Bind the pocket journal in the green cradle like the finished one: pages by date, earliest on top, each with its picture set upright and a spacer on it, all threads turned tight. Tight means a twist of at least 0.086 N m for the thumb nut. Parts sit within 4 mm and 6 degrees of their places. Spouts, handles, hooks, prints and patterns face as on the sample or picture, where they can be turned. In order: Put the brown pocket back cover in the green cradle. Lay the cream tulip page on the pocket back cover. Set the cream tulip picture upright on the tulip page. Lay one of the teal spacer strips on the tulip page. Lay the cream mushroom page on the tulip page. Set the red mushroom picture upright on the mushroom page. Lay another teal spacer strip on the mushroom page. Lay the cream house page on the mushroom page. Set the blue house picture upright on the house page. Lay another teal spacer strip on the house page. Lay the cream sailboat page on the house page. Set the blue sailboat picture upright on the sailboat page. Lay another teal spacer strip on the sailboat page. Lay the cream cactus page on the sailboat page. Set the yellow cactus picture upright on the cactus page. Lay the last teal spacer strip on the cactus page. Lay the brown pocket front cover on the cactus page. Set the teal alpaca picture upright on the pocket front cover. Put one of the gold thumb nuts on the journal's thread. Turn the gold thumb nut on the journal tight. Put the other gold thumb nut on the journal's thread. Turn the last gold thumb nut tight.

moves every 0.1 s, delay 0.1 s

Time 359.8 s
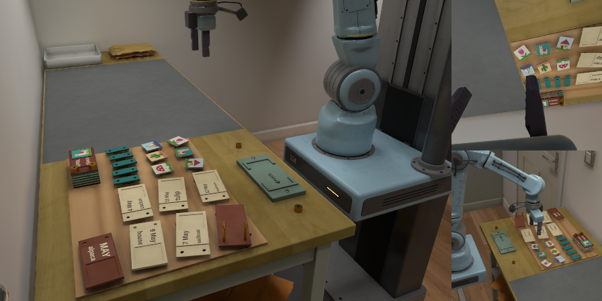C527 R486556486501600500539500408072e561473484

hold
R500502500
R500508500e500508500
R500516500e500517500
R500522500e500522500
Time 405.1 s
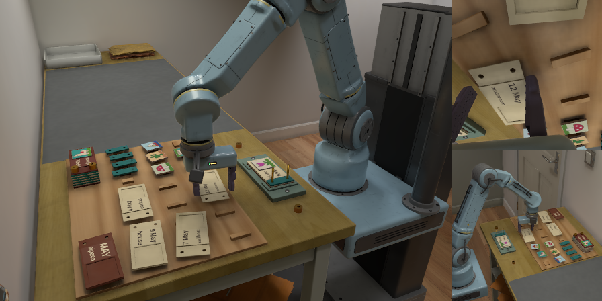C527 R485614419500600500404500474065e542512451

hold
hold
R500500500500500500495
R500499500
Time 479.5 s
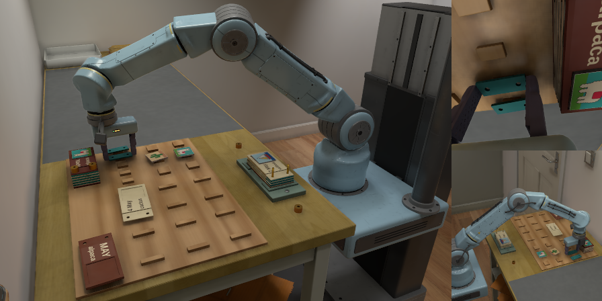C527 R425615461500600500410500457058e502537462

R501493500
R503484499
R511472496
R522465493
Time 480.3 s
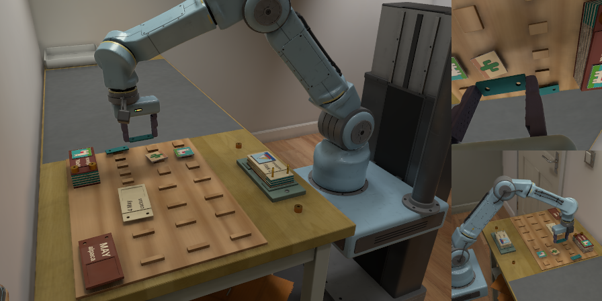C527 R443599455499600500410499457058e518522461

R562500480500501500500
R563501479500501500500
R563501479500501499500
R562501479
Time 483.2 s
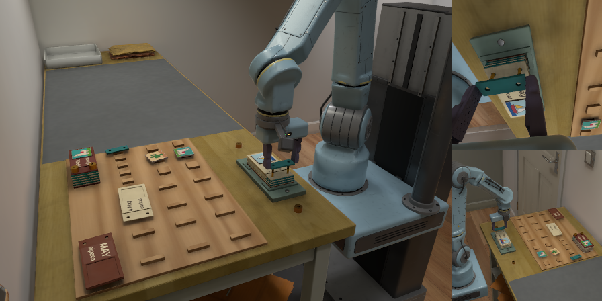C527 R522602429500600500408500460058e569500473

R500502500
hold
R500502500
R500504500
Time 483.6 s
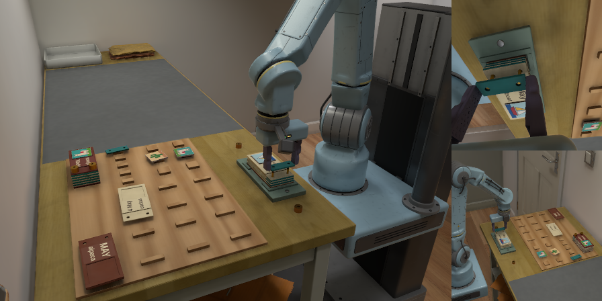C527 R522603429500600500408500460058e568500473

R500505500
R500505500
R500504500
R500503500
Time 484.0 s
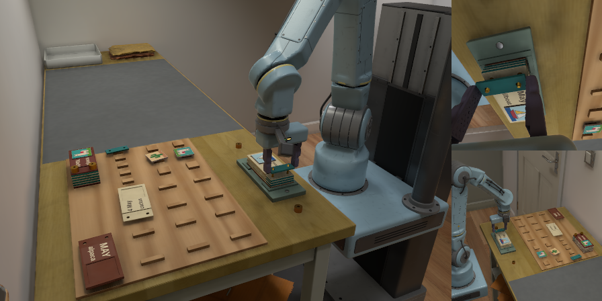C527 R522605429500600500408500460058e567500471

R500502500
R500502500
R500503500
R500504500
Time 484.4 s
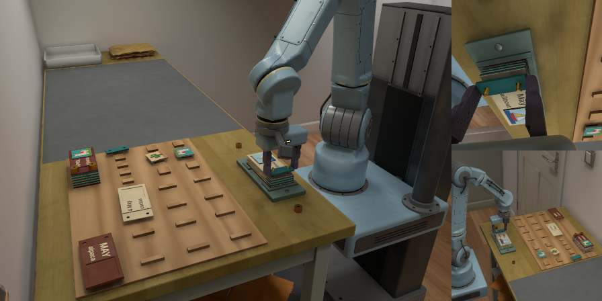C527 R522606429500600500408500460058e567500471

R500504500
R500504500
R500504500
hold
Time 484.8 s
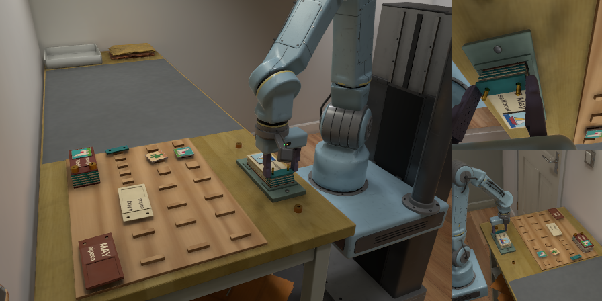C527 R522608429500600500408500460058e566501470

hold
R500500500500501500510
R500500500500501500507
hold
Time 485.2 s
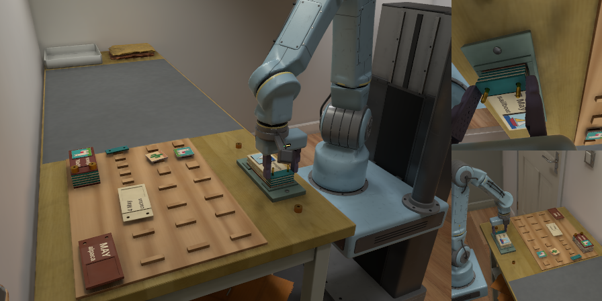C527 R522609429500600500408500461060e566501469

hold
R500499500
R499493500
R498485499
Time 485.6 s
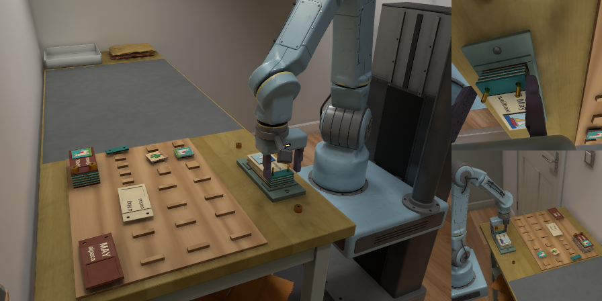C527 R522608429500600500408500461065e566501469

R497480499
R494479498
R482487495
R468496490
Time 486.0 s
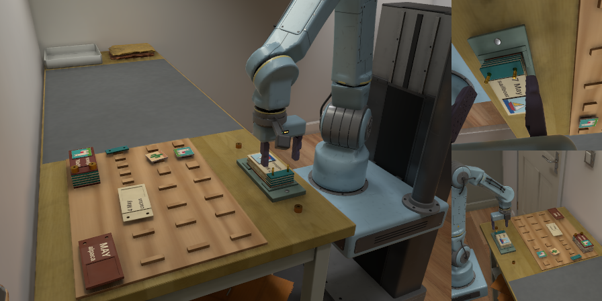C527 R518600428500600500408500461065e568500472

R453500484500501500500
R443500481500502500500
R438500480
R437501479500501500500
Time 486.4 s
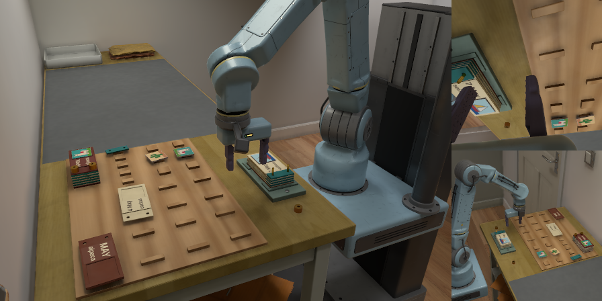C527 R499600421500600500407500463065e558504462

R438503479499502500500
R436506479500502501500
R437511479500501501500
R438516479500501501500
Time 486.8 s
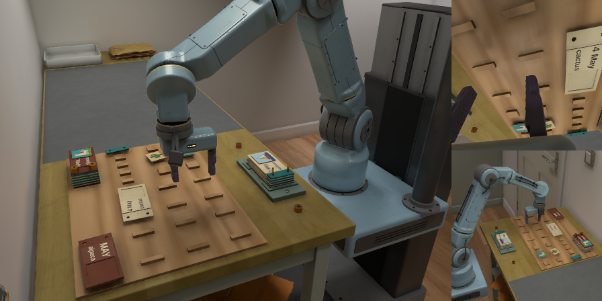C527 R472601412500600500406501465065e540514448

R445518482
R456516485499501501500
R471511490
R484506494
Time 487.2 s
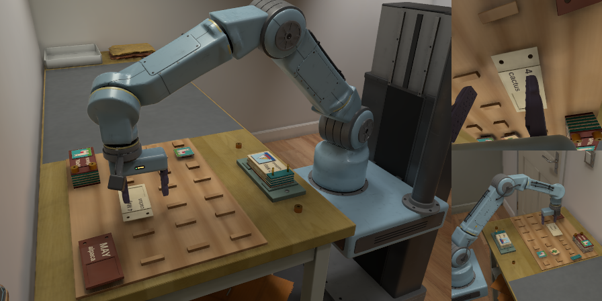C527 R450609404500600500406500466065e521530439

R492502497
R496501499
R499500500
hold
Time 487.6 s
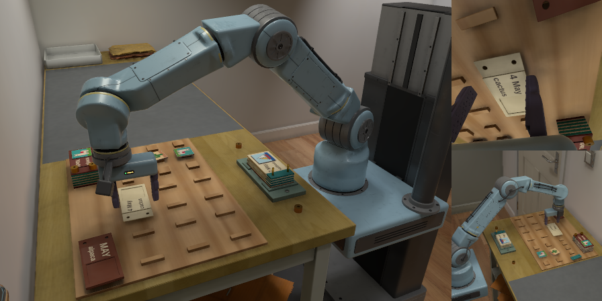C527 R447609403500600499406500466065e518534437

hold
R501504500
R501508500
R501511500
R500510500
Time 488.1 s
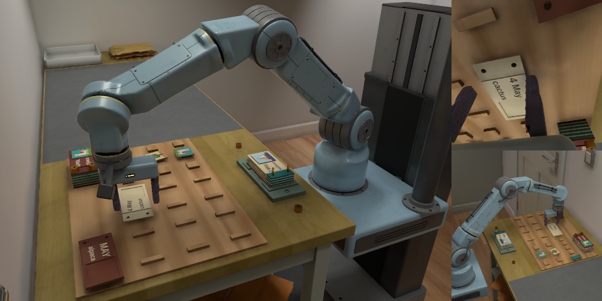C527 R447612403500600500406500466065e517535437

R500507499
R500504500500500500490
hold
hold
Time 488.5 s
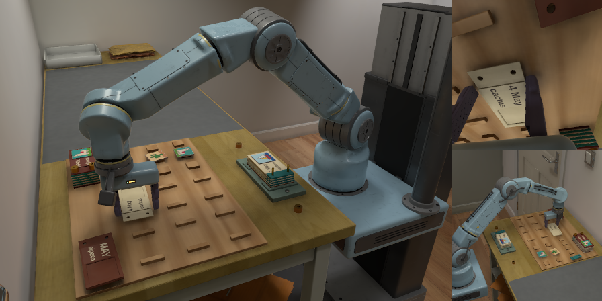C527 R447615403500600499406500466058e517536437

R500500500500500500495
R500499500
R500494500
R502487501
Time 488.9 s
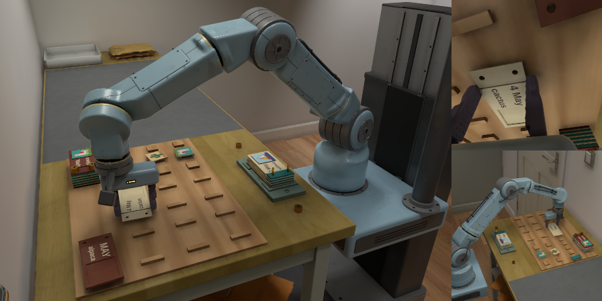C527 R447614403500600500406500466057e517536437

R509475504
R517466507
R531469513
R543479519501499500500
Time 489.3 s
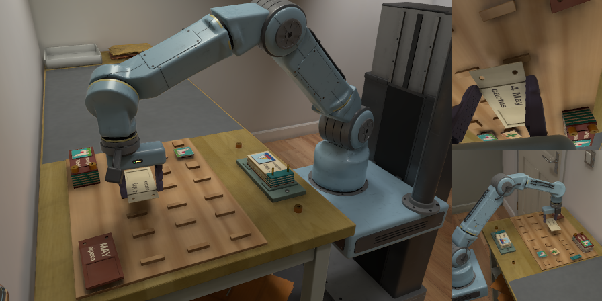C527 R452603405499600499406499466057e522530439

R552489522
R555497523500499499500
R557501524500498499500
R558501524
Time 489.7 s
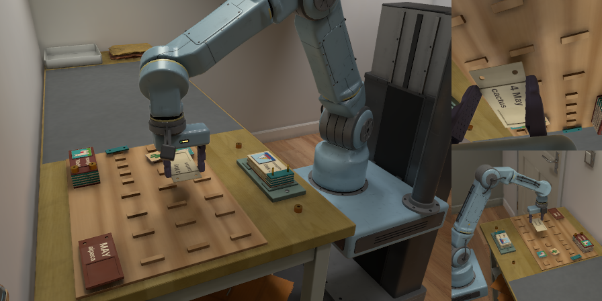C527 R478599417499600499407499464057e543511451

R557501523500499499500
R557501524500499499500
R556502524
R555502522501498500500
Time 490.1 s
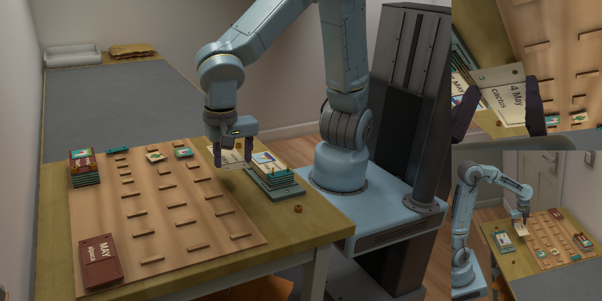C527 R499599426500600499407499463057e556504461

R546502519
R535501515
R523501510500500499500
R514501505
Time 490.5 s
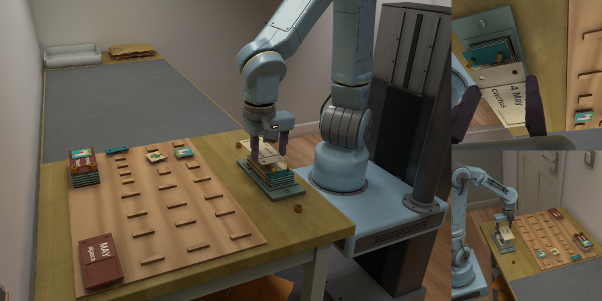C527 R518600434500600500408499461057e569500476

R506501502
R503500501
hold
hold
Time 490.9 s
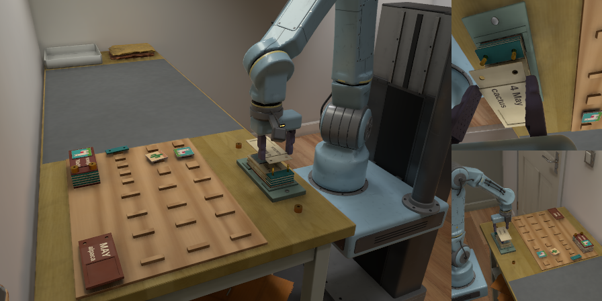C527 R520600435500600500408500461057e570500477

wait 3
R500501499
R501502498500499500500
R502502497
R502502497
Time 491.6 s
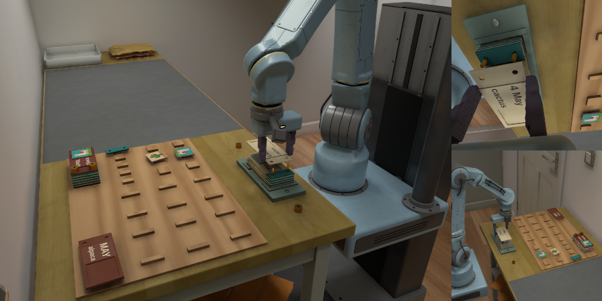C527 R520601434500600500408500460057e570500477

R501503496
R501503496
R501503497500499500500
R501504499
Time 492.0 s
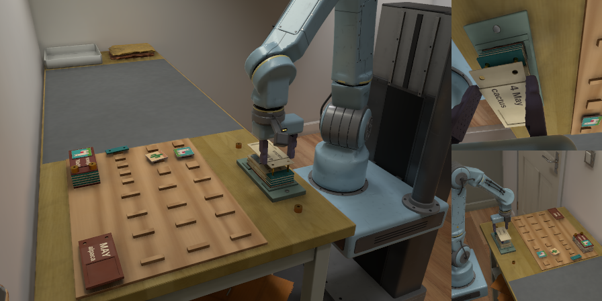C527 R521602433500600500408500460057e569500475

R500504500
hold
R500502500
hold
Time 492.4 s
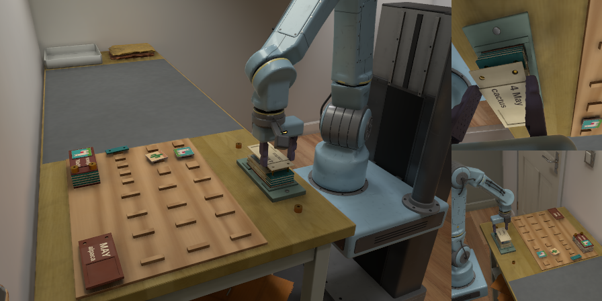C527 R521603433500600500409500459057e568500474

R500502500
R500504500
R500505500
R500505500
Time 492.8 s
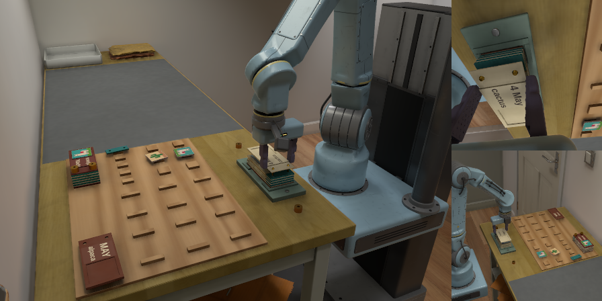C527 R521604432500600500409500459057e568500474

R500504501
R500503500
R500502500
R500502500
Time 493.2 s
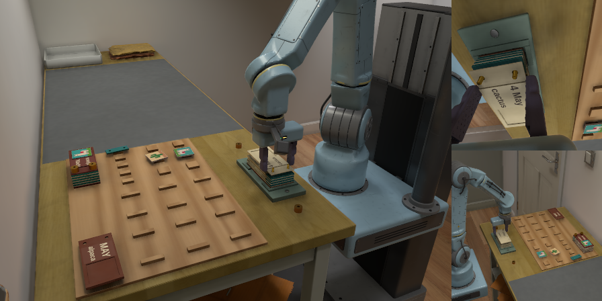C527 R521606433500600500409500459057e567500473

R500503500
R500504500
R500504500
hold
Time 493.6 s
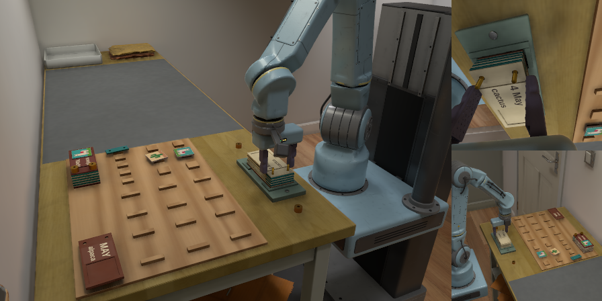C527 R521607433500600500409500459057e567500472

hold
R500500500
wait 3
R500500500500500500510
R500500500500500500506
hold
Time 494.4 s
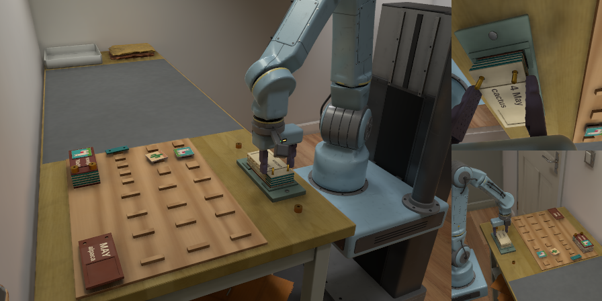C527 R521607433500600500409500459058e567500472

hold
R500498500
R499492500
R497486500
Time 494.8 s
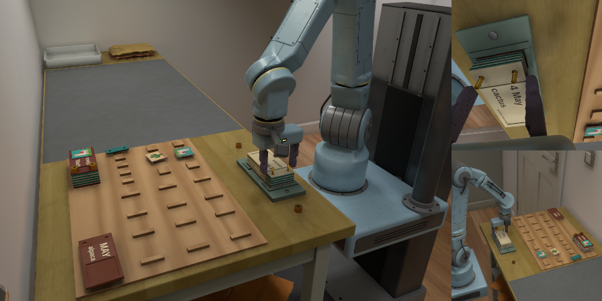C527 R521607433500600500409500459063e567500472

R495482501
R489483504500500500487
R476490510500498500500
R462498516500497500500
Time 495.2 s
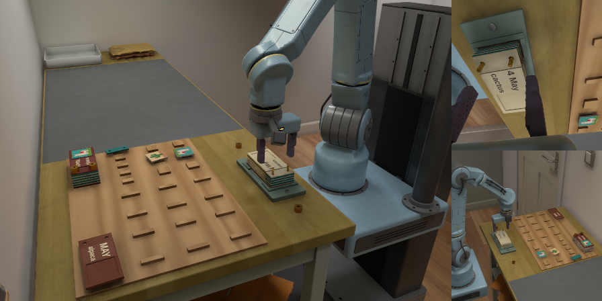C527 R518600433500600500409500459063e569500475

R451501520500497500500
R445500523500496500500
R441500524501496500500
R441501524500496501500
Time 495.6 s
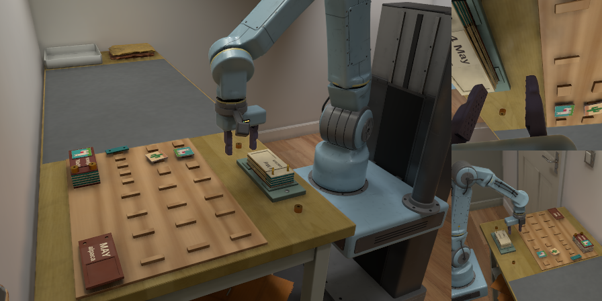C527 R495600442501600500411500454050e556503468

R441504524500496501500
R442508524500496501500
R442514524501495500500
R446517522500496500500
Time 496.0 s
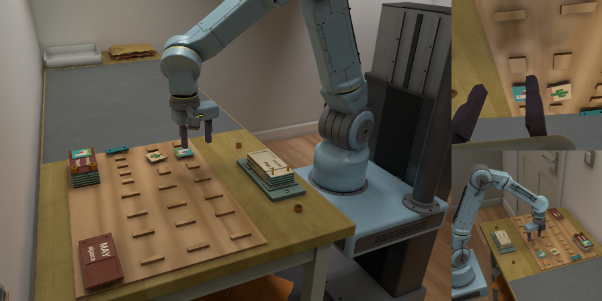C527 R469602453500600500414500449050e536511463

R454517518500497501500
R465513514500497501500
R478508509
R489504504
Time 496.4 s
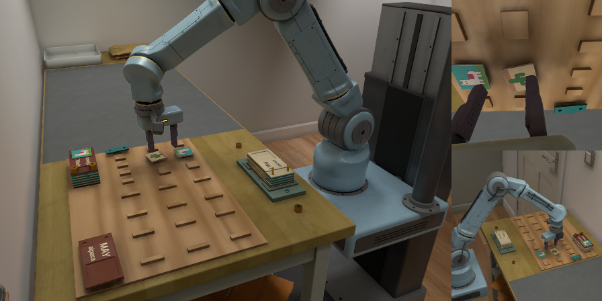C527 R451609460501600500417500444050e522519463

R495502501
hold
R499500500
hold
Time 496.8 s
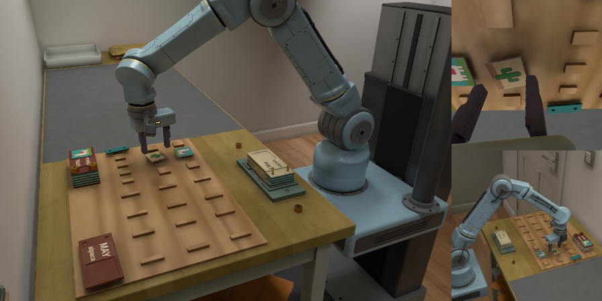C527 R449610461500600500417500444050e521519463

R500500500
hold
R500501500
R501505500
R501509500
R501510500
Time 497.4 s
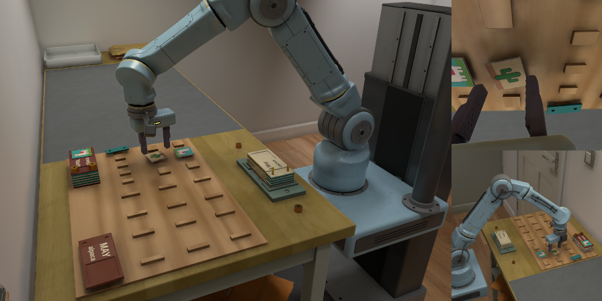C527 R449610461500600500417500444050e521520463

R500509500
R500506500
R500503500500499500491
R500501500
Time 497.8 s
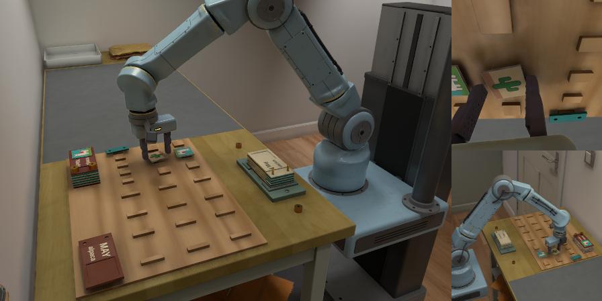C527 R449614461500600500417500444050e520521462

hold
R500500500500500500496
hold
hold
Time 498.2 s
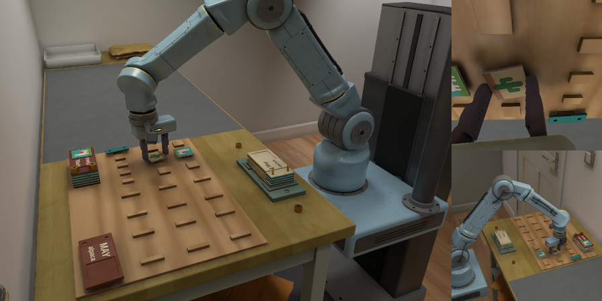C527 R449614461500600500417500444043e520521462

R500498500
R500492500
R504483499500501500500
R512474498
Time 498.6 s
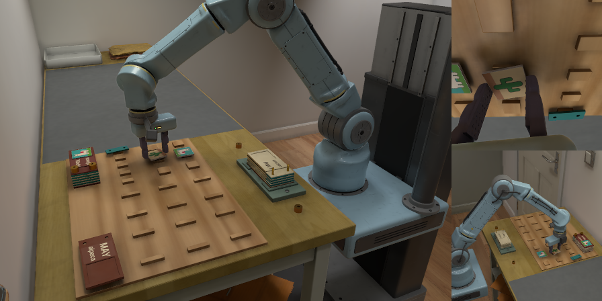C527 R449612461500600500417500444043e520520462

R524472495500502500500
R539481492500503500500
R551492490500504500500
R558498489500505500500
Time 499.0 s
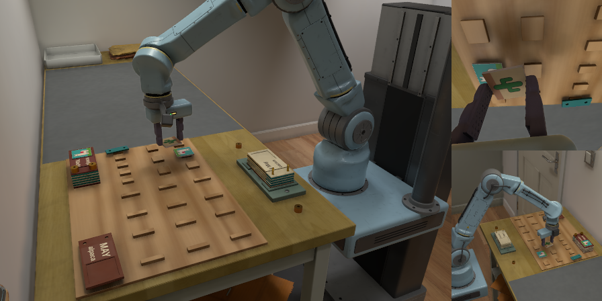C527 R462603458500600500415500447043e532513464

R560500488500506499500
R561501488500505499500
R561501488500505499500
R561501488500505499500
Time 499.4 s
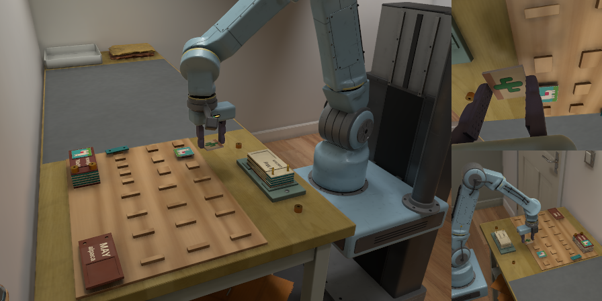C527 R488603454500600500411500454043e551504468

R556502489500505500500
R548502490500504500500
R535502493500503499500
R521501495
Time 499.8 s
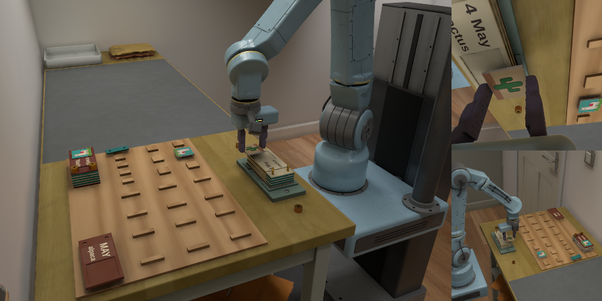C527 R511603449499600500409499460043e567500477

R512500497
R506500499
R502500500
hold
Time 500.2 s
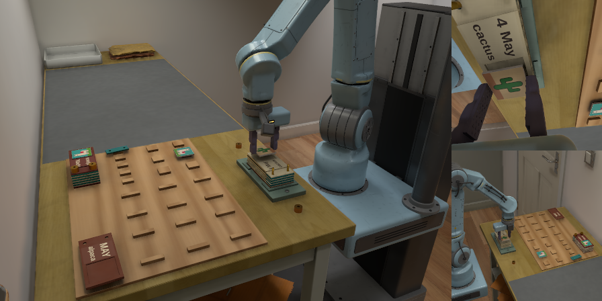C527 R516603449500600500408500460043e570499480

R500500500500501500500
hold
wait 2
R500501500
R500502500
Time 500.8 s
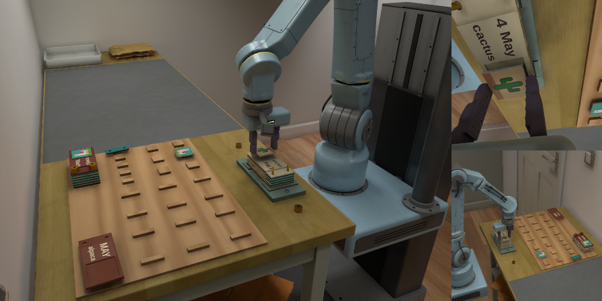C527 R516603449500600500408500461043e570499480

R500503500
R500504500
R500504500
R500505500
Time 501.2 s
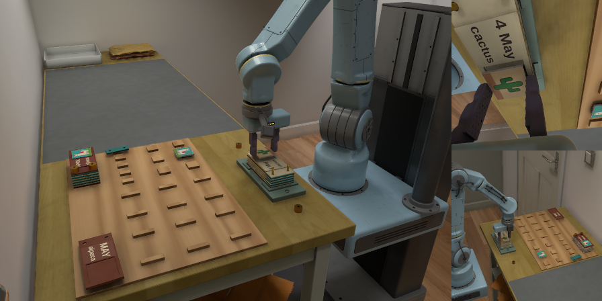C527 R516605448500600500408500461043e569499479

R500505500
R500505500
R500505500
R500505500
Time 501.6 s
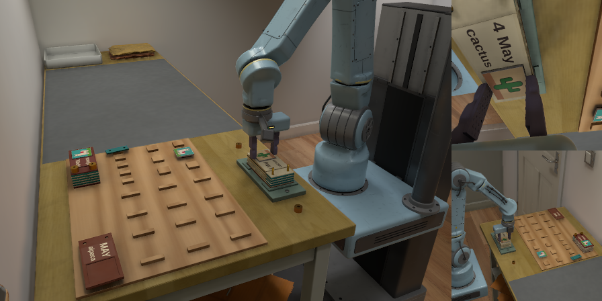C527 R516607449500600500408500461043e568500478

R500500500
hold
hold
R500500500
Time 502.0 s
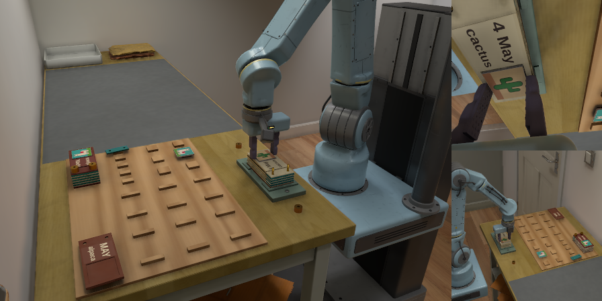C527 R516607449500600500408500461043e568500478

hold
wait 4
R500499500500500500510
R500499500500500500506
R500500500
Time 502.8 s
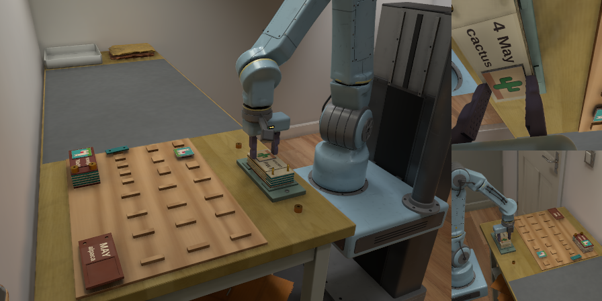C527 R516607449500600500408500461050e568500478

hold
hold
hold
R500497500
R499491500
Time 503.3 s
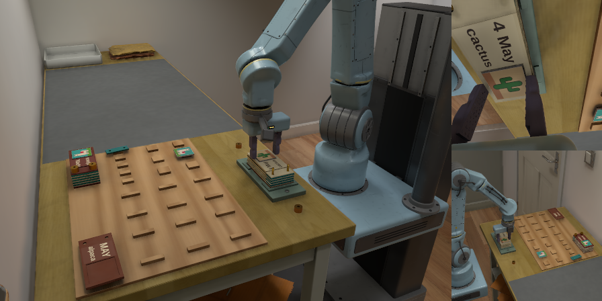C527 R516607449500600500408500461049e568500478

R493487501500500500515
R485487504
R471490507500499500500
R456495510500498500500
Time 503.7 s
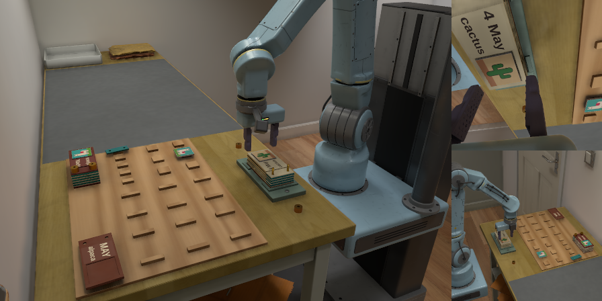C527 R511601450500600500408500461061e569499480

R445499513
R440500514500498500500
R438500515500498501500
R437500515500498501500
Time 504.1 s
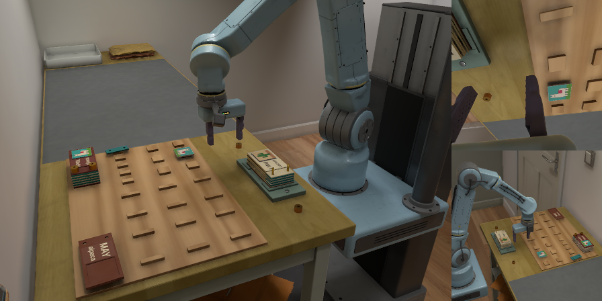C527 R487601455501600500409501458064e556502471

R438500515
R438502514500498500500
R438505514
R438509514500498501500
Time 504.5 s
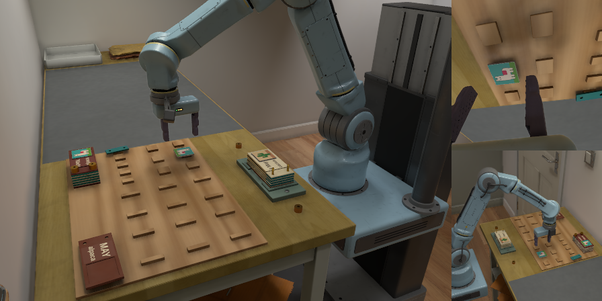C527 R460601461501600500410501456064e535511464

R439511514500498501500
R438513514500498501500
R443513513
R452512510500499501500
